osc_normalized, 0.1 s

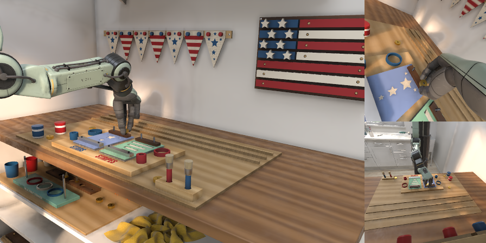R 529 274 67, 1 3 -100, 58 81 4, 18, tips 18 37 148, 31 73 150, 8 74 150, -13 51 68. Base. Camera 192 -825 380, 45 86 -24, 89 -45 2

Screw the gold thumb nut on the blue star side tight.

[0.005, 0.001, 0.001, 0.004, -0.004, -0.150, 0.95, 0.000, 0.000, 0.000, 0.000, 0.000, 0.000, 0.000, 0.000, 0.000, 0.000, 0.000, 0.000, 0.000, 0.000, 0.000]
